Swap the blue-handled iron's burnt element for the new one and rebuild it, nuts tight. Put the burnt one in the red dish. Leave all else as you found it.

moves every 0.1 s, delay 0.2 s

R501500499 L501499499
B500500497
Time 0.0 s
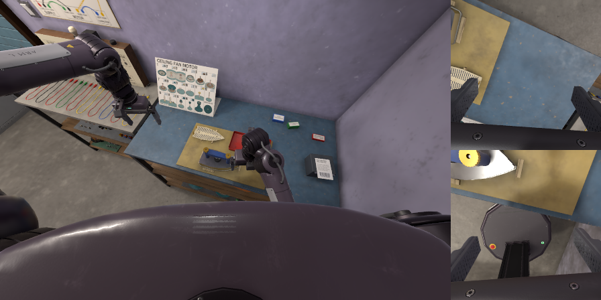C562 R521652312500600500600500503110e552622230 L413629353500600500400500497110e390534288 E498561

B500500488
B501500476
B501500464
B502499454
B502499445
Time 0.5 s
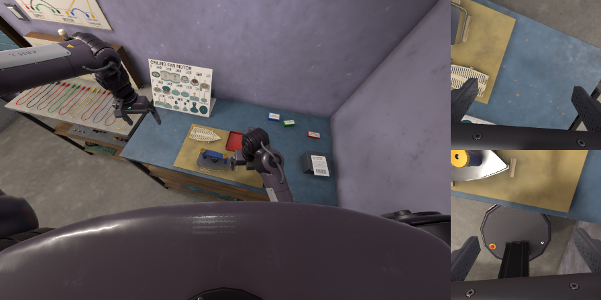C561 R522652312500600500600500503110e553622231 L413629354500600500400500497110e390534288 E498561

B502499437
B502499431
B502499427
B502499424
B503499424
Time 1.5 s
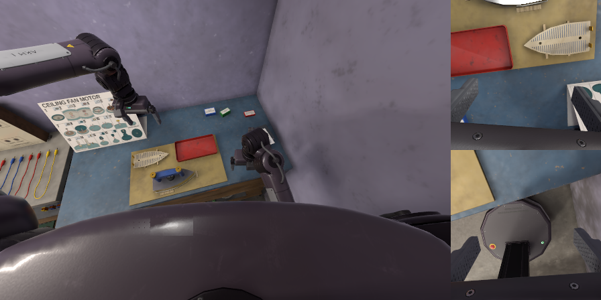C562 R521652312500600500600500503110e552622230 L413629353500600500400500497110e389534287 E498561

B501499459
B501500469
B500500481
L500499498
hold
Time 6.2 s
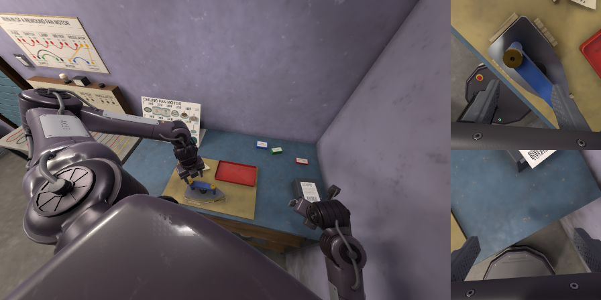C551 R575652294520594527581500441110e556625193 L461663337500600500585500552060e401553320 E536551

L501498498
hold
hold
L493508501
L485517503
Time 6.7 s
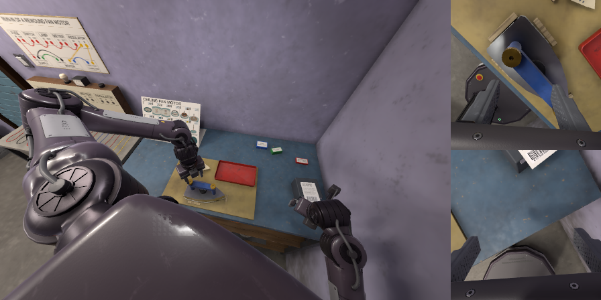C551 R576651294520594527581500441110e556625193 L462663337500600500585500553060e402553320 E536551

L481522504
R500499498 L483523503
L490520501
L498514499
L501507499
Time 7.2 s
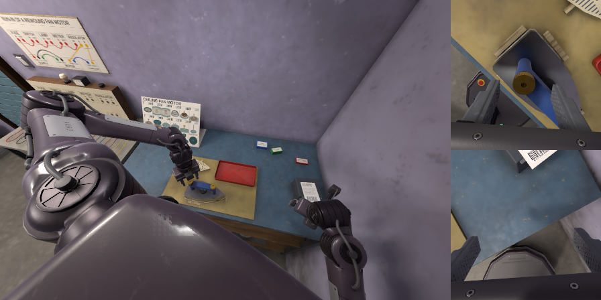C551 R576651294520594527581500441110e556625193 L454674339500600500585500553060e402554320 E536551

hold
hold
L500499499500500500460
L500499499500500500460
L500499499500500500460
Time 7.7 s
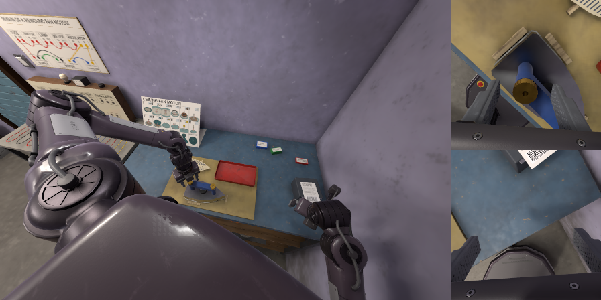C551 R576651294520594527581500441110e556625193 L454676339500600500585500553060e403555321 E536551

hold
L501499498500500500460
L500499498500500500466
hold
hold
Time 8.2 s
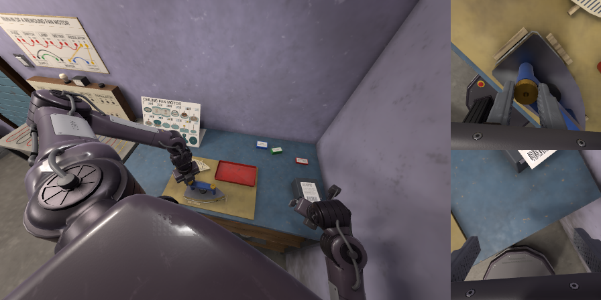C551 R576651294520594527581500441110e556625193 L454676339500600500585500553026e403555321 E536551

hold
hold
L501499499501478499500
L501498499501456499500
L501498499500449500500
L501498499500449500500
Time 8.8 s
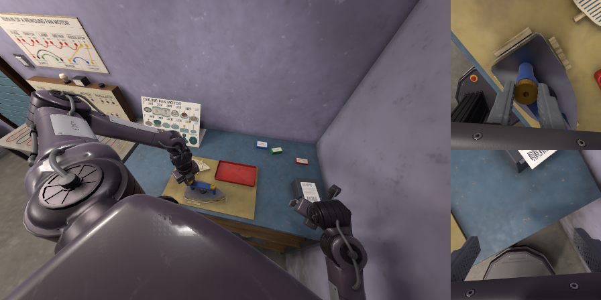C551 R576651294520594527581500441110e556625192 L454676339500600500564500577026e403555320 E536551

L501498499500448500500
L501498499500448500500
L501498498500448500500
L501498498500448500500
L501498498500448500500
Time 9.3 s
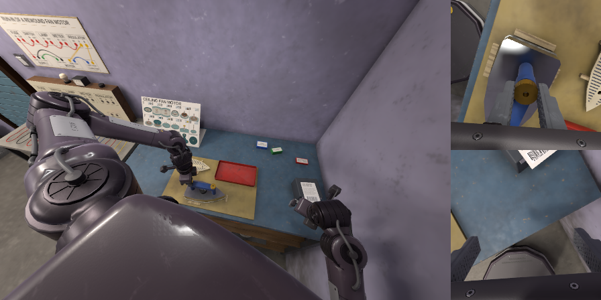C551 R576651294520594527581500441110e556625192 L454676339500600500471500596026e402556320 E536551

L501498498500448500500
L501498498500448500500
L501498498500448500500
L501498498500448500500
L501498498500451500510
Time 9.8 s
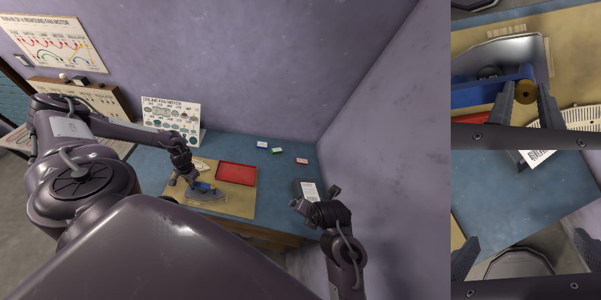C551 R576651294520594527581500441110e556625192 L454676339500600500404500528026e402556319 E536551

L501499498500470500500
L501499498500490500500
hold
hold
L500499499
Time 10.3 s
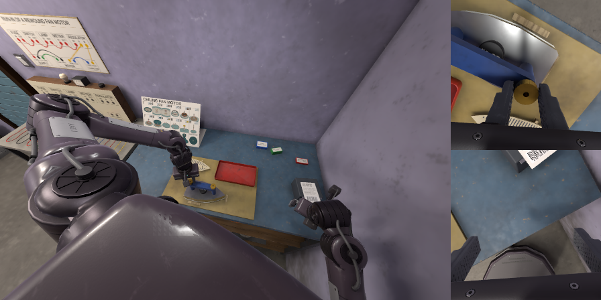C551 R576651294520594527581500441110e556625193 L454676339500600500402500482036e402556320 E536551

hold
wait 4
L499499498
hold
hold
L500499498
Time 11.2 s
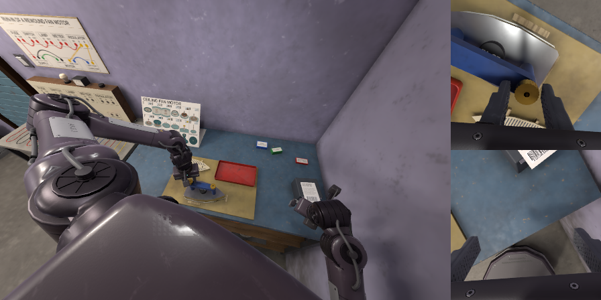C551 R576651294520594527581500441110e556625193 L454676339500600500402500482036e402556319 E536551

hold
L500499498501504500500
L500499499501524500500
L500499499500546500500
L500499499500555500500
L500499498500557500500
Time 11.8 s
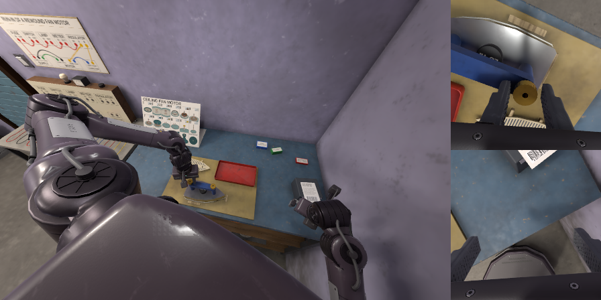C551 R576651294520594527581500441110e556625193 L454676339500600500400500508036e401556319 E536551

L500499498500558500500
L500499499500558500500
L500499499501557500500
L501499499501557500500e503499504
L501499499501557501500
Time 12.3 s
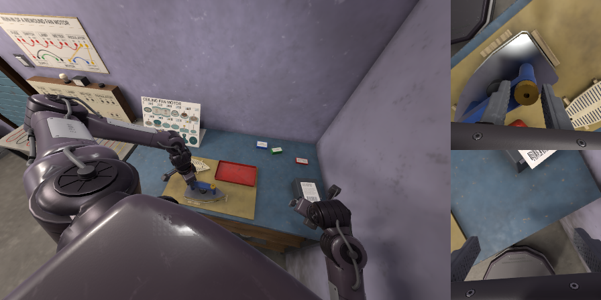C551 R576651294520594527581500441110e556625193 L453676339501600500461500592036e401556319 E536551

L501499500501557500500
L499500497500558500500
L499499498500558501500
L500499499501557501500
L501499499501557500500
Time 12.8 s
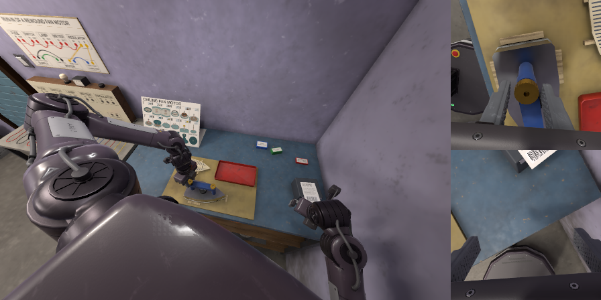C551 R576652294520594527581500441110e556625193 L453676339500600500564500577036e401556319 E536551

L501499498500558500500
L500499499500558500500
L500499499500557500500
L500499499500557500500e503499504
L500499498501558500500
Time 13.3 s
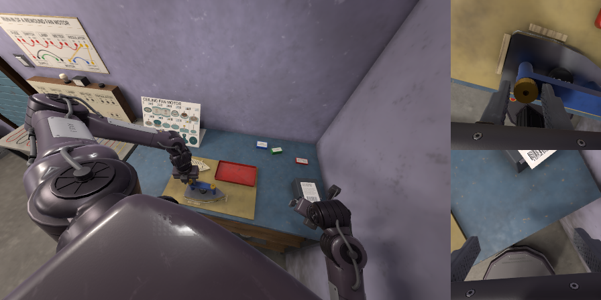C551 R576652294520594527581500441110e556625193 L454676339500600500598500479036e401556319 E536551

L501499499501558500500
L500500498500557501500
L500499499500557500500
L500499499500557500500
L500499499501558500500
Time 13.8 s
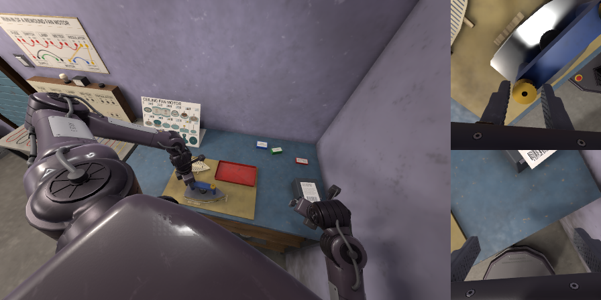C551 R576652294520594527581500441110e556625193 L454676339500600500526500403036e402556320 E536551

L500499499501558500500
L500499498500553500464
L500499498500533501500
hold
L501499499500502500500
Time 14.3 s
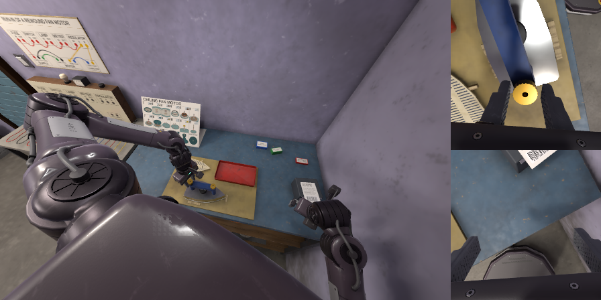C551 R576652294520594527581500441110e556625193 L454676339501600500431500428036e402556319 E536551

hold
hold
L500499498500495500500
L500499498500475500500
L500499498500454500500
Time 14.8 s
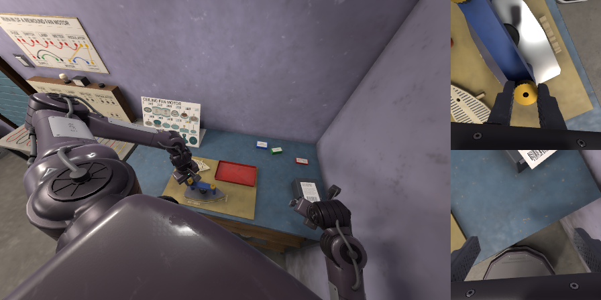C551 R576652294520594527581500441110e556625192 L454676339500600500428500430026e402556319 E536551

L500499498500445499500
L500499498500443499500
L500499498500442500500
L500499498500443500500
L500499497500443499500
